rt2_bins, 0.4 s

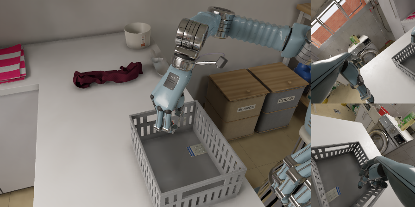R 582 -118 998, -39 -22 -90, 78 44 -44, 23, tips 17 69 126, 26 109 127, 7 109 127, -9 63 72, -21 61 63. L 496 245 1175, 0 0 -100, -100 0 0, 108, tips 16 -23 126, 25 -155 127, 6 -155 127, -11 -156 122, -28 -156 103. Camera 804 397 1523, -23 -73 -64, -96 30 0

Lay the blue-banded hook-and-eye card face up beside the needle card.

0 110 119 108 130 115 175 199 128 128 128 128 128 128 128 128 128 128 128 128 128 128 128 128 128 128 128 128 128 0 128 128 128 128 128 128 128 128 128 128 128 128 128 128 128
